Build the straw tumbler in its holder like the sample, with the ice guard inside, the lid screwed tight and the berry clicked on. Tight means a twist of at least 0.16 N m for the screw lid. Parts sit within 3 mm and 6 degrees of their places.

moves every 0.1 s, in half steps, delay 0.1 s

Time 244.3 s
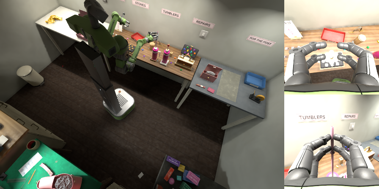C562 R547745583579500561561498421002t519493646i518511646m482510646r482493646e466766477 L452750642540571558582500443023t518520631i518481631m482477631r482523632e396744546

hold
R498500498
hold
hold
R500510496
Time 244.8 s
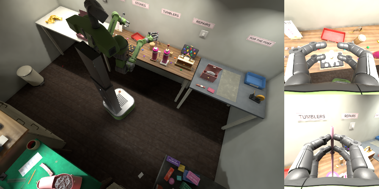C562 R547746583579500561561498421002t519493646i518511646m482510646r482493646e466766477 L453750642540571558582500443023t518520631i518481631m482477631r482523632e396744546

R500522496
R500536496
R500548498
R498560498
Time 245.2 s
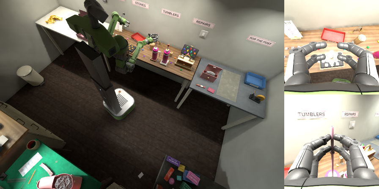C562 R547751583579500561561498421002t519493646i518511646m482510646r482493646e466767476 L453750642540571558582500443023t518520631i518481631m482477631r482523632e396744546

R498568498
R498572498
R500570498
R500572496
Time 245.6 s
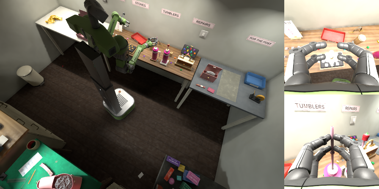C562 R547766583579500561561498421002t519493646i518511646m482510646r482493646e465771475 L453750642540571558582500443023t518520631i518481631m482477631r482523632e396744546

R498572496
R498566498
R498556498
R498540498
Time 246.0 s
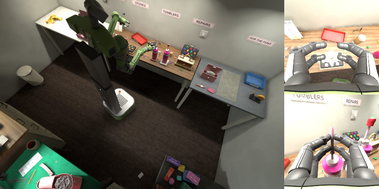C562 R547781583579500561561498421002t519493646i518511646m482510646r482493646e465774474 L453750642540571558582500443023t518520631i518481631m482477631r482523632e396744546

R500524498
R500510498
hold
hold
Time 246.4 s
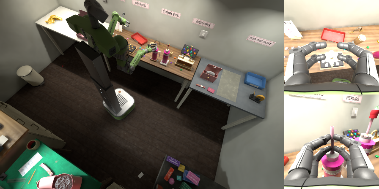C562 R547786583579500561561498421002t519493646i518511646m482510646r482493646e465775475 L453750642540571558582500443023t518520631i518481631m482477631r482523632e396744546

Rt500513494i500479490m500482492r500517492
Rt500504498i500492497m500494498r500506498
Rt500499500i500501500m500501500r500499500
Rt500499500i500501500r500499500
Rt500499500i500502500m500501500r500499500
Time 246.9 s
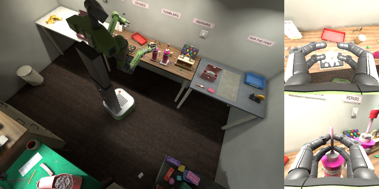C562 R547786583579500561561498421006t519491647i518512646m482512646r482491647e465775475 L453750642540571558582500443023t518520631i518481631m482477631r482523632e396744546

Rt500498499i500502499m500502499r500498499
Rt500493500i500505500m500506500r500493500
Rt500489500i500509500m500510500r500489500
Ri500507500m500508500
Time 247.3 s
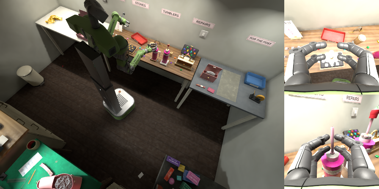C562 R547786583579500561561498421014t519486646i518516646m482516646r482487646e465775475 L453750642540571558582500443023t518520631i518481631m482477631r482523632e396744546

Ri500503500m500503500
hold
hold
hold
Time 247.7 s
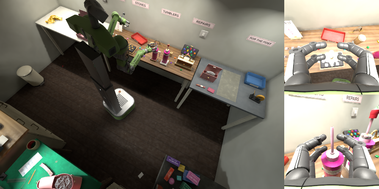C562 R547786583579500561561498421026t519479646i518521646m482521646r482479647e465775475 L453750642540571558582500443023t518520631i518481631m482477631r482523632e396744546

hold
hold
R496496496 L502498496
R485490486 L517500488
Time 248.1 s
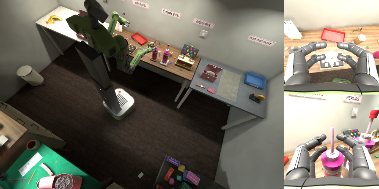C562 R547786583579500561561498421026t519479646i518521646m482521646r482479647e465775475 L453750642540571558582500443023t518520631i518481631m482477631r482523632e396744546

R472482475 L538502480500502500500
R468474459 L562504468500504500500
R477470445498502502500 L579504458500508500500
R516478437493508511500 L591504453500514500500
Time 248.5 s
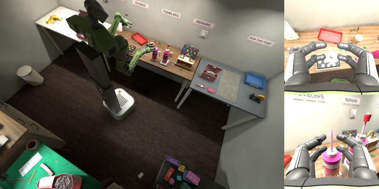C562 R541782577579501561561498421026t519479646i518521646m482521646r482479647e462776469 L462751637541571557581500441023t518520631i518481631m482477631r482523632e398744545

R555486433486514521500 L595506451500518500500
R575490433481522532500 L597508454500520498500
R575490435476526540500 L595510455500522500500
R573492439475528546500 L593506455500522500500
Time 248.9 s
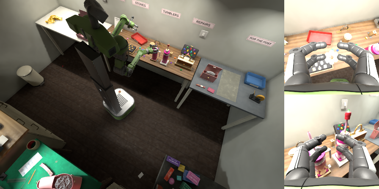C562 R553779563584521550551500414026t519479646i518521646m482521646r482479647e461772464 L483753627548571551573500431023t518520631i518481631m482477631r482523632e404743545

R571492439475530550500 L591506455500522498500
R573490437479530550500 L593506453500522498500
R573490437483528549500 L593506453500522498500
R573492437486522539500 L593506453500522498500
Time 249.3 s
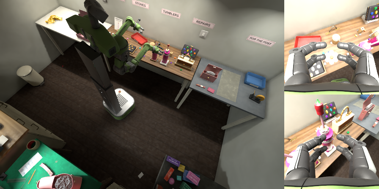C562 R568779549578557527532500405026t519479646i518521646m482521646r482479647e470763472 L503755617556571543561500421023t518520631i518481631m482477631r482523632e412742545

R569492439491516527500 L593508453500524500500
R553494449496510516500 L593508455500522500500
R536496461 L591508455500522498500
R516496480 L589512455500522498500
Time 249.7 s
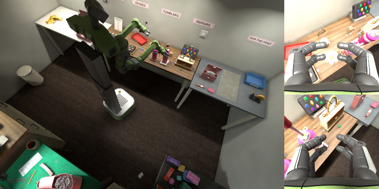C562 R581779537568571517523501403026t519479646i518521646m482521646r482479647e481756478 L524757607561571533547500412023t518520631i518481631m482477631r482523632e422739547

L589516455500522498500
L589522457500520498500
L587526459500516498500
L584528460500510498500
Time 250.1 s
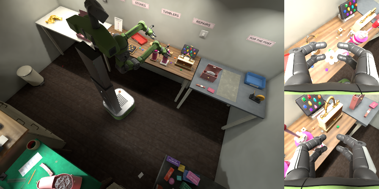C562 R582778535569571516523501403026t519479646i518521646m482521646r482479647e483756477 L543761597566571524534500406023t518520631i518481631m482477631r482523632e433735547

L578526462500506498500
R498498498 L557520472
L534512481
L515506489
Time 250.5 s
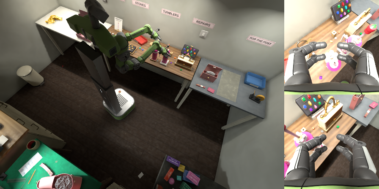C562 R583778535569571516522501403026t519479646i518521646m482521646r482479647e482756477 L559767590567571521530500405023t518520631i518481631m482477631r482523632e444730547

L504502496
L500500498
hold
hold
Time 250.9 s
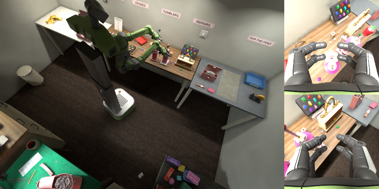C562 R582778535569571516523501403026t519479646i518521646m482521646r482479647e482756477 L561767589567571521530500405023t518520631i518481631m482477631r482523632e447728546

hold
hold
hold
R494496501 L492498499
hold
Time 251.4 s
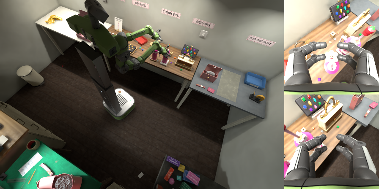C562 R582778535569571516522501403026t519479646i518521646m482521646r482479647e483756477 L561767588567571521530500405023t518520631i518481631m482477631r482523632e447729546

hold
hold
L496498500
hold
R496498500 L482498494
